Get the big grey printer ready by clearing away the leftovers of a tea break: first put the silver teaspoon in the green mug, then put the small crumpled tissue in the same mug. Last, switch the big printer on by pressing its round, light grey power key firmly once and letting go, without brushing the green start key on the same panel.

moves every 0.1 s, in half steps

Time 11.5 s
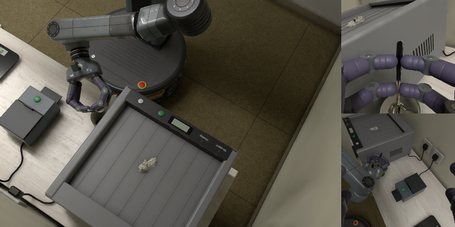C567 R388685422539561431414497449151t522413676i522587676m478587676r478413676e335720537 L453774364528527408406526479003t522512656i522490656m478490656r478510655e522696407

L501558502e453494498
L500550500e454494500
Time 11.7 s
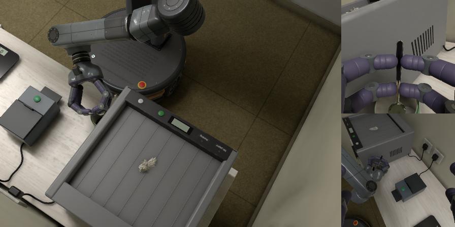C567 R388685422539561431414497449151t522413676i522587676m478587676r478413676e335720537 L453781364528527408406527479003t522512656i522490656m478490656r478510655e517695407

L501540502e462494500
L500522500e481494499
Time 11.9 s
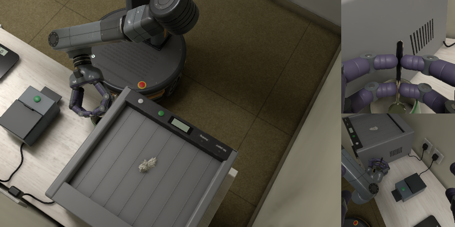C567 R388685422539561431414497449151t522413676i522587676m478587676r478413676e335720537 L453785364528527408406526479003t522512656i522490656m478490656r478510655e513695407

L500506500
hold
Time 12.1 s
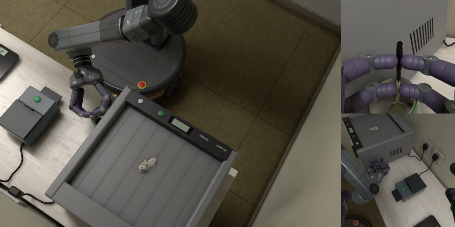C567 R388685422539561431414497449151t522413676i522587676m478587676r478413676e335720537 L453785364528527408406526479003t522512656i522490656m478490656r478510655e512695407

hold
Lt500496497i500508495m500506496r500494497
Lt500499499i500503498m500502499r500498499
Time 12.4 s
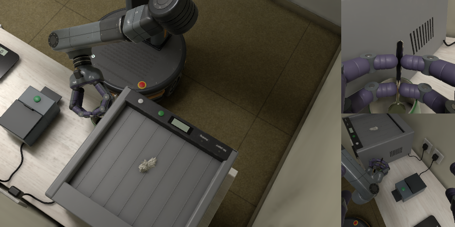C567 R388685422539561431414497449151t522413676i522587676m478587676r478413676e335720537 L453785364528528408406526479003t522512656i522490656m478490656r478511655e512695407

Lt500501500i500499500m500499500r500501500
Lt500502500i500498500m500498500r500502500
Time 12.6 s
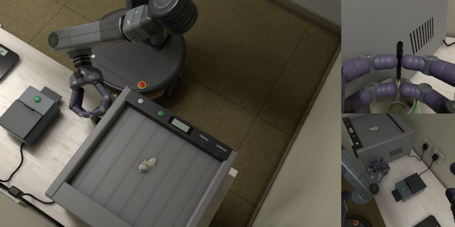C567 R388685422539561431414497449151t522413676i522587676m478587676r478413676e335720537 L453785364528528408406526479003t522512655i522490656m478489657r478512656e512695407

Lt500504500i500496500m500497500r500503500
Lt500505500i500495500m500496500r500504500
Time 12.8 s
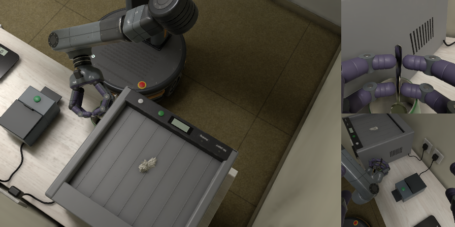C567 R388685422539561431414497449151t522413676i522587676m478587676r478413676e335720537 L453785364528528408406526479008t522515656i522487656m478487657r478513656e512695407

Lt500511501i500487500m500487499r500511500
Lt500517502i500482500m500481499r500517500
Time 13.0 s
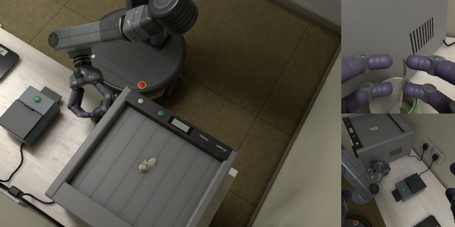C567 R388685422539561431414497449151t522413676i522587676m478587676r478413676e335720537 L453785364528528408406526479023t522522656i522480656m478480656r478520656e512695407

Lt500513502m500485500
Lr500509500
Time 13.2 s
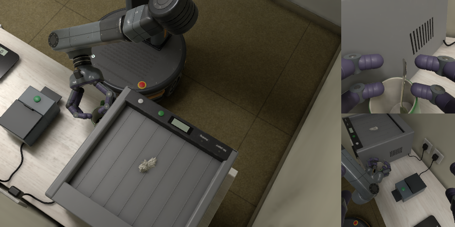C567 R388685422539561431414497449151t522413676i522587676m478587676r478413676e335720537 L453785364528528408406526479042t522531658i522470656m478470656r478529656e512695407

L501496502m500497500
L499474503503504501500t500500499
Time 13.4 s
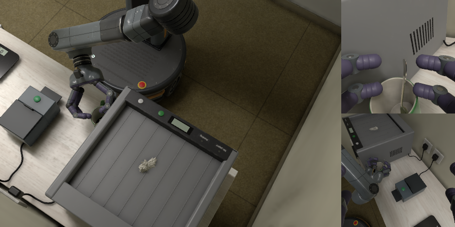C567 R388685422539561431414497449151t522413676i522587676m478587676r478413676e335720537 L453784364528528408406527480044t522532658i522469656m478469656r478531656e512695407

L497446506507510501500t500499498
L496418509510514501500
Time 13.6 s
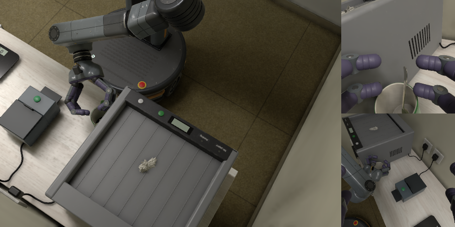C567 R388685422539561431414497449151t522413676i522587676m478587676r478413676e335720537 L453777365523531408405527485044t522532656i522469656m478468656r478532656e516690407

L499400510513514502500t500500499
L499394507514516501500
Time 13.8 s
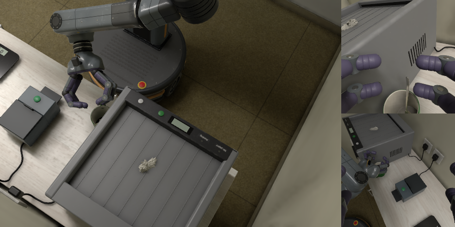C567 R388685422539561431414497449151t522413676i522587676m478587676r478413676e335720537 L452766366517536408404526492044t522532656i522469656m478468656r478532656e524683408

L503396501514518501500
L513404486517522502500
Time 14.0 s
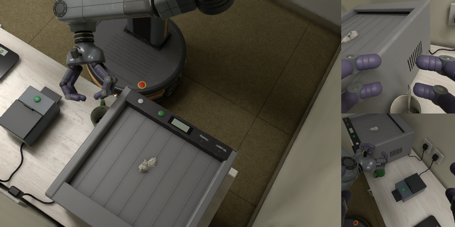C567 R388685422539561431414497449151t522413676i522587676m478587676r478413676e335720537 L452755366510542410404526501044t522532656i522469656m478468656r478532656e534676411

L526414472522526502500
L536436458522526502500e636490560
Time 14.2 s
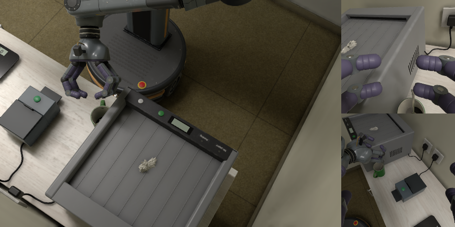C567 R388685422539561431414497449151t522413676i522587676m478587676r478413676e335720537 L455746362501549413404525513044t522532656i522469656m478468656r478532656e550673416

L544458447520524503500e623516563
L550478436520526503500e616542567
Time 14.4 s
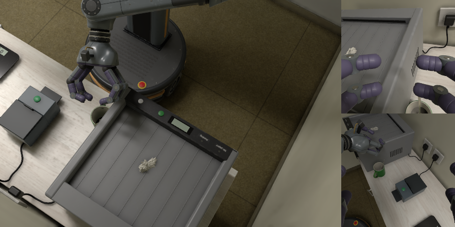C567 R388685422539561431414497449151t522413676i522587676m478587676r478413676e335720537 L460742356492556417406523524044t522532656i522469656m478468656r478532656e563674423

L556494428520526503500e602562565
L562504421520526503500e579572557
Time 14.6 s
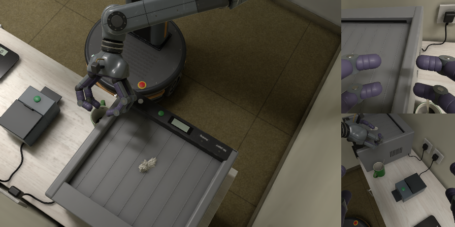C567 R388685422539561431414497449151t522413676i522587676m478587676r478413676e335720537 L466742349484562423408519535044t522532656i522469656m478468656r478532656e574681430

L568510415522526502500
L568510415523526504500
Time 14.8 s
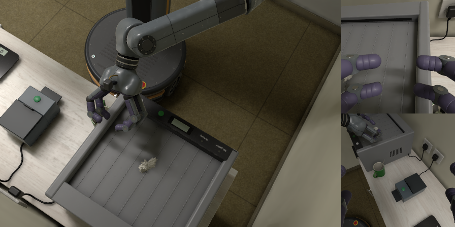C567 R388685422539561431414497449151t522413676i522587676m478587676r478413676e335720537 L473744339476568431412515545044t522532656i522469656m478468656r478532656e580687435

L564510417521526505500
L562510418518526504500
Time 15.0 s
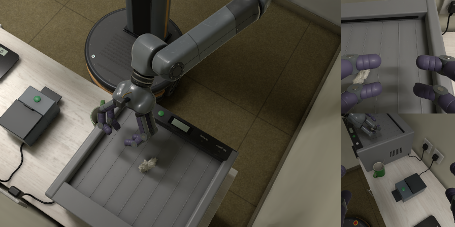C567 R388685422539561431414497449151t522413676i522587676m478587676r478413676e335720537 L480745331468573439417509555044t522532656i522469656m478468656r478532656e583690438

R498500501 L562510418517526502500
L557510425517524502500
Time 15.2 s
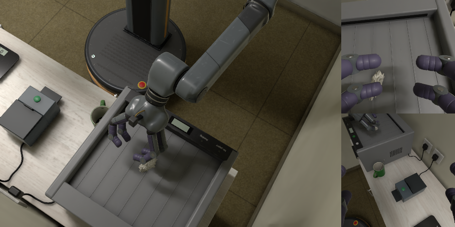C567 R388685422539561431414497449151t522413676i522587676m478587676r478413676e335720537 L487746322462576448422505563044t522532656i522469656m478468656r478532656e582690437

L549508439515520503500
L531504460508514502500
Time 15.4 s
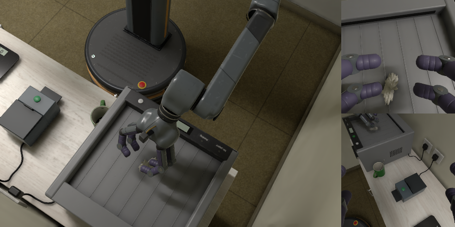C567 R388685422539561431414497449151t522413676i522587676m478587676r478413676e335720537 L492747316458579455427500568044t522532656i522468656m478468656r478532656e579689434

L512500484
hold
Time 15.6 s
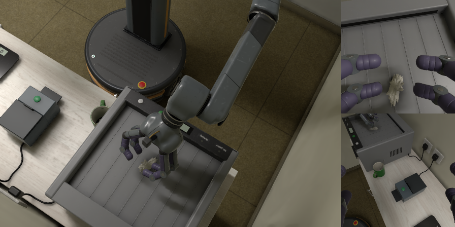C567 R388685422539561431414497449151t522413676i522587676m478587676r478413676e335720537 L492747315457579455428500569044t522532656i522468656m478468656r478532656e579689433

hold
hold
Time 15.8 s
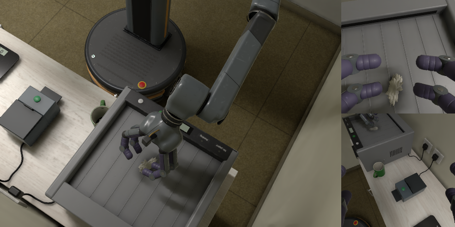C567 R388685422539561431414497449151t522413676i522587676m478587676r478413676e335720537 L492747315457578455428500569044t522532656i522468656m478468656r478532656e579689433

hold
hold
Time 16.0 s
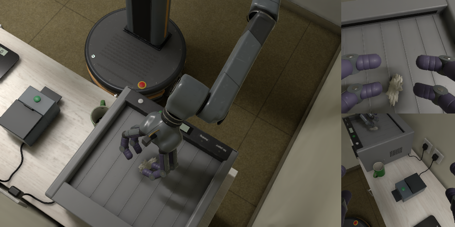C567 R388685422539561431414497449151t522413676i522587676m478587676r478413676e335720537 L492747315457578455428500569044t522532656i522468656m478468656r478532656e579689433

L498502501
L498502501
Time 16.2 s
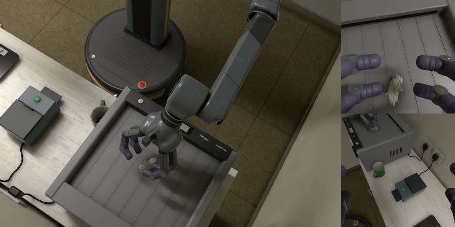C567 R388685422539561431414497449151t522413676i522587676m478587676r478413676e335720537 L492747315457578455428500569044t522532656i522468656m478468656r478532656e579689433

L498500501502500499500
L500500500
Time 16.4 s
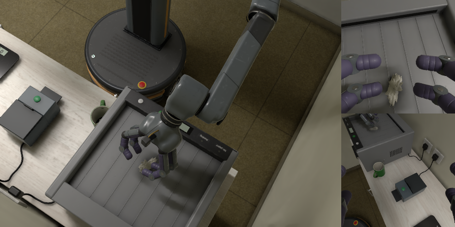C567 R388685422539561431414497449151t522413676i522587676m478587676r478413676e335720537 L492747315457579456428500569044t522532656i522468656m478468656r478532656e578689433

hold
L500504500
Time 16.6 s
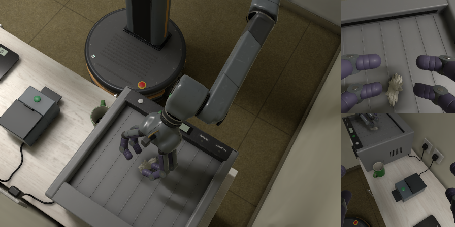C567 R388685422539561431414497449151t522413676i522587676m478587676r478413676e335720537 L492747315458579456428500569044t522532656i522468656m478468656r478532656e578689433

L501520497
L503540494
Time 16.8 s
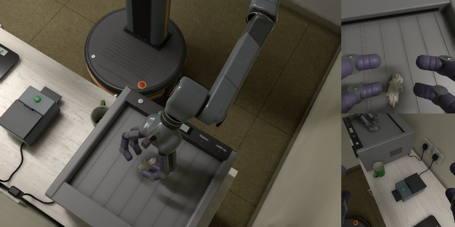C567 R388685422539561431414497449151t522413676i522587676m478587676r478413676e335720537 L492750315458579456428500569044t522532656i522468656m478468656r478532656e578689433

L503554494
L503556496
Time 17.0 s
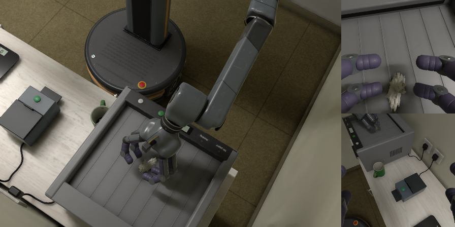C567 R388685422539561431414497449151t522413676i522587676m478587676r478413676e335720537 L492757314458579456428500569044t522532656i522468656m478468656r478532656e577689432

L502544499
L501530502
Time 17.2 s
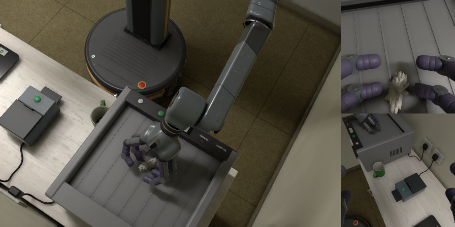C567 R388685422539561431414497449151t522413676i522587676m478587676r478413676e335720537 L492761314458579456428500569044t522532656i522468656m478468656r478532656e577690431

L501516502
hold
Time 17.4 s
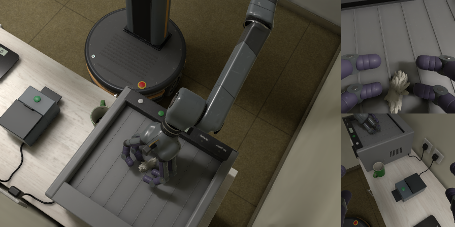C567 R388685422539561431414497449151t522413676i522587676m478587676r478413676e335720537 L493762314457579455428500569044t522532656i522468656m478468656r478532656e577690431

hold
hold
Lt500495500i500505500m500505500r500495500
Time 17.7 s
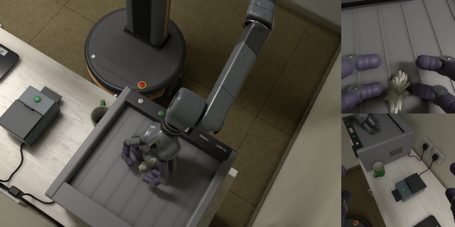C567 R388685422539561431414497449151t522413676i522587676m478587676r478413676e335720537 L493762314458579456428500569044t522532656i522469656m478468656r478532655e577690431

hold
Lt500496500i500505500
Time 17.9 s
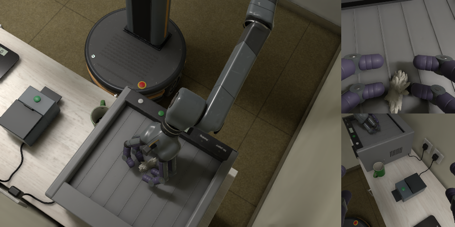C567 R388685422539561431414497449151t522413676i522587676m478587676r478413676e335720537 L493762314458579456428500569036t522527656i522473656m478472655r478528655e577691431

Lt500498500i500505500m500504501r500496501
Lt500498500i500505500m500504501r500496501
